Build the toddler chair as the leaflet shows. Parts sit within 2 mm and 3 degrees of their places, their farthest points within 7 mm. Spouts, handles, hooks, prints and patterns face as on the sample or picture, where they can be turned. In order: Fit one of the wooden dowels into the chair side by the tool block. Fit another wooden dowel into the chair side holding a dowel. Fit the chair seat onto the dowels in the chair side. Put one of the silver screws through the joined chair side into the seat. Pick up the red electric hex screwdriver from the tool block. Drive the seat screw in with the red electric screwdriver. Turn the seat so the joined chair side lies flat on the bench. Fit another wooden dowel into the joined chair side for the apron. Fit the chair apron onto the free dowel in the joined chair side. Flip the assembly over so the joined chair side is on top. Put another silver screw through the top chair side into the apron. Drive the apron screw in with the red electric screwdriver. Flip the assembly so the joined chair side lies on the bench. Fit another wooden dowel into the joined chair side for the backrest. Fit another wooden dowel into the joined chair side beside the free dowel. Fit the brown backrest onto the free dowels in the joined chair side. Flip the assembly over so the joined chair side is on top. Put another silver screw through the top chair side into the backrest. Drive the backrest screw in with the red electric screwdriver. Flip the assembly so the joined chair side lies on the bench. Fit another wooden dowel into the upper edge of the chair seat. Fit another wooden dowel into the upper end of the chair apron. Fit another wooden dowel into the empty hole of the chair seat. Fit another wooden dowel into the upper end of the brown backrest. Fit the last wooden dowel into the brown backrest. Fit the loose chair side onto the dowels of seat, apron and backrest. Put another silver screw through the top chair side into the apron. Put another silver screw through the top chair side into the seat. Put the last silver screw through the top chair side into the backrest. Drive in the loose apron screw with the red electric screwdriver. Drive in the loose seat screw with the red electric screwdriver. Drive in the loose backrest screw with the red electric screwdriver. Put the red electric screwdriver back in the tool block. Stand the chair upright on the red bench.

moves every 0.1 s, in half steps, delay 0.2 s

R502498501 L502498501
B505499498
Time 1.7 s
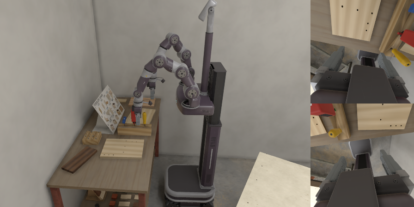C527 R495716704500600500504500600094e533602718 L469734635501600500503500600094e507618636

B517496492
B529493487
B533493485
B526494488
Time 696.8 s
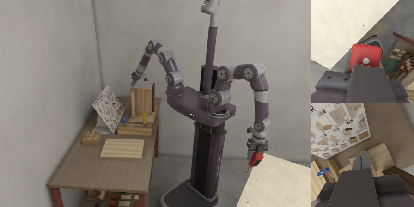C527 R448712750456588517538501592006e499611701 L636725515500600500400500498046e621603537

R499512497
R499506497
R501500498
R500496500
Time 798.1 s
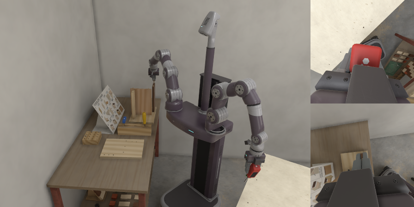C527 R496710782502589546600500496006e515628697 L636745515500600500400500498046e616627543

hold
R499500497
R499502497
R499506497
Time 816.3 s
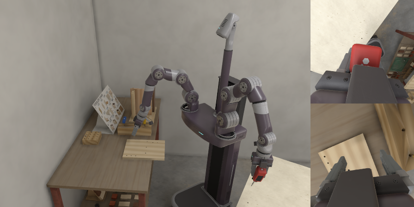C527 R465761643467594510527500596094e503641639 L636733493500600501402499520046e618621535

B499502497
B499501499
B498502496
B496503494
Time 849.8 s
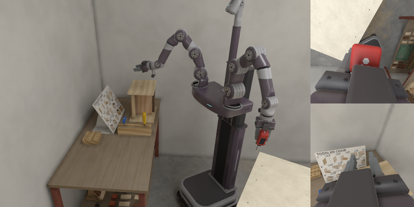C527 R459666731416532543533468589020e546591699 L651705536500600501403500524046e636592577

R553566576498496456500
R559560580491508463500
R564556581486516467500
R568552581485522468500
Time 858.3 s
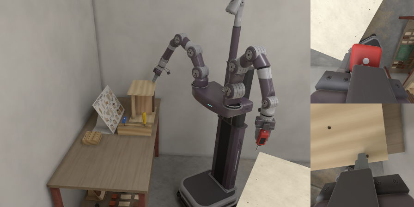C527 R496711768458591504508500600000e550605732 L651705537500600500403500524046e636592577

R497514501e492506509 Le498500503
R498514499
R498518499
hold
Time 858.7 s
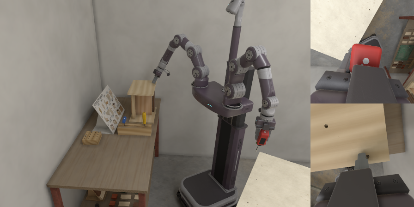C527 R496713768458591504508499600000e549607734 L651705536500600501403500524046e636592577

R498518499498500499500
hold
hold
hold
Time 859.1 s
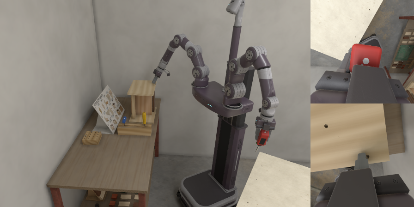C527 R496713768457590505508499600000e548607734 L651705536500600501403500524046e636593577

R498520499
R497522501
R496526499
R496528499
R496530499
hold
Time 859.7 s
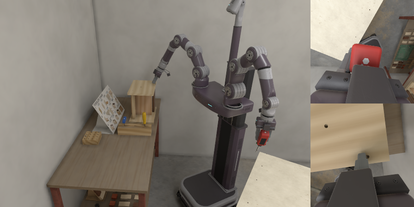C527 R496713768457590505508499600000e548608734 L652705536500600501403499524046e636593577

R496532499
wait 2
R496526499
R497518501
R498502499
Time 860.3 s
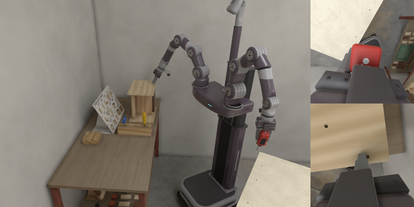C527 R496713768457590505508498600000e548608734 L652705536500600501403499524046e636592577

R498484499
R492464494
R480454487
R459464475
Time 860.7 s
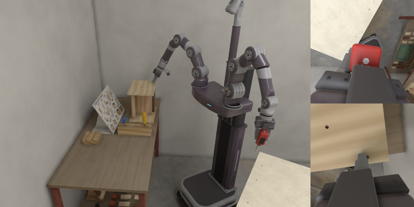C527 R495711768458591504509500600000e549606733 L651705537500600500403500524046e636593577

R437478465
R418492457
R406500454
R402504452
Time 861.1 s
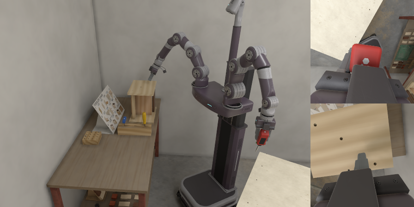C527 R484704762458591504508499600000e546603728 L651705537500600500403500524046e636593577

R404502453
R410504455
R421508460
R441516470
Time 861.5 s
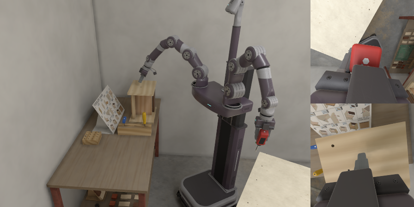C527 R466705753458591504508499600000e535608723 L651705537500600500403500524046e636593577

R460522481
R479524491
R494526498500500500500
R500522500
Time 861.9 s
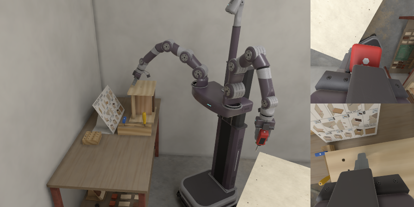C527 R451709746458591504508499600000e526615720 L651705537500600500403500524046e636593577

R500516500
R500512500
R500514500
R500516500
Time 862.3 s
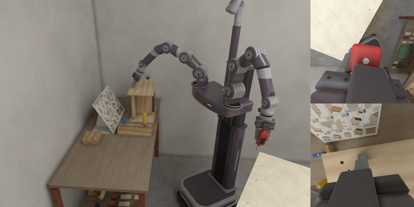C527 R451713746458591504508499600000e524618721 L651705537500600500403500524046e636592577

R498518499
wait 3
R497520501
R497522501
R497524501
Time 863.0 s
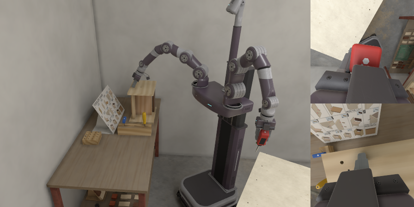C527 R451713746457590505508499600000e524619721 L651705536500600501403500524046e636593577

R497528501
R496530499
R496532499
hold
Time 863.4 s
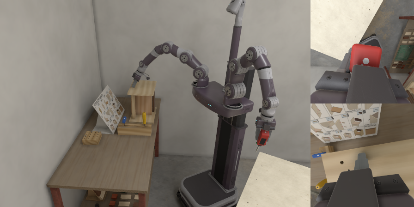C527 R451713746457590505508499600000e524619721 L652705536500600501403499524046e636593577

hold
R497526501
R497518501
R499502502
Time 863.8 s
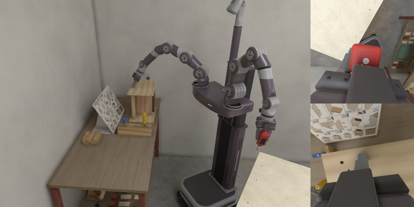C527 R451713746457590505508499600000e523619721 L652705536500600501403499524046e636592577

R502484501
R502464501
R504452501
R507462497
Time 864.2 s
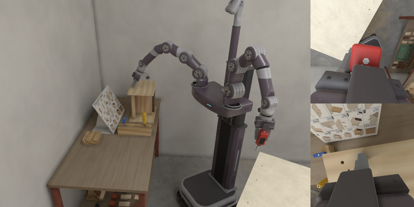C527 R450711746458591504508499600000e524618720 L650705537500600500403500524046e636593577

R504476498
R500490500
hold
hold
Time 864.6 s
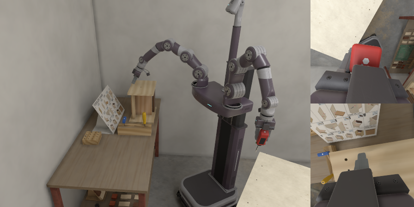C527 R451704746458591504508499600000e527613719 L651705537500600500403500524046e636593577

hold
R503498499
hold
B503501500
B510505500
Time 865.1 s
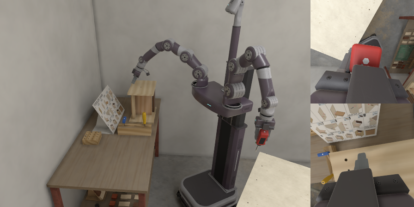C527 R451704746458591504508499600000e527613719 L651705537500600500403500524046e636593577

B520510500
B530515500
B540519500
B548523500
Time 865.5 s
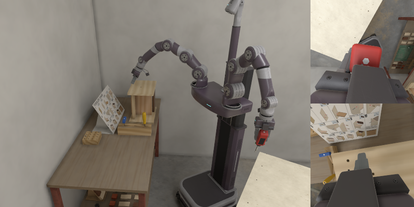C527 R450704744458591504508500600000e524613716 L650704535500600500403500524046e633593573

B553525500
B556527500
B558528500
B558527499
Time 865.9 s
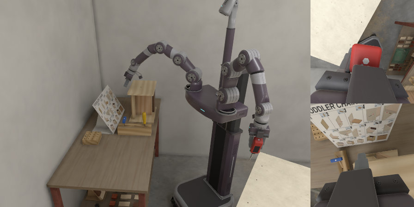C527 R436704727458591504508499600000e510613698 L636705518500600500403500524046e619593556

B555526499
B550524500
B544521500
B537517500
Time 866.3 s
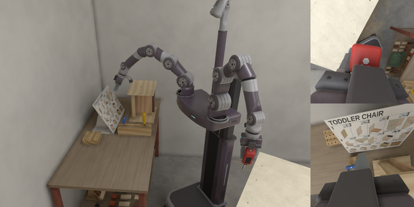C527 R416704703458591504509499600000e492613677 L615705494500600501403500524046e601593534

B528513500
B517509500
B507504500
hold
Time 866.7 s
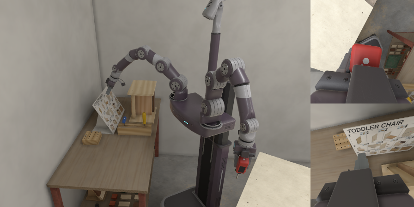C527 R404704688458591505508499600000e481613663 L604705479500600501403500524046e590593520

hold
hold
hold
hold
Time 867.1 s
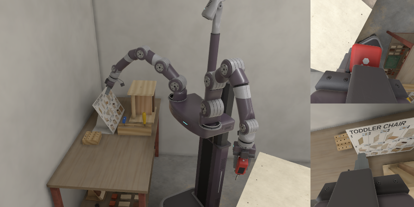C527 R404704688458591504509499600000e480613661 L603705478500600500403500524046e589593518

hold
hold
hold
R499488497500502500500
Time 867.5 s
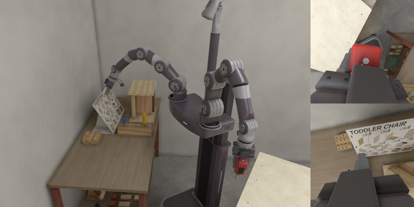C527 R403704687458591504508499600000e479613661 L603705478500600500403500524046e588593518

R494476491500504500521
R484464477501512503500
R472458462501520506500
R460466445501530506500
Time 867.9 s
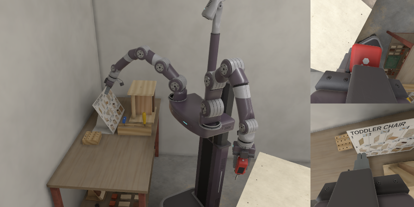C527 R403702687458591505510499600015e479612660 L603705478500600500403500524046e588593518

R451482434503536507500
R452512435503536507500
R458542443500532507500
R471570461501522506500
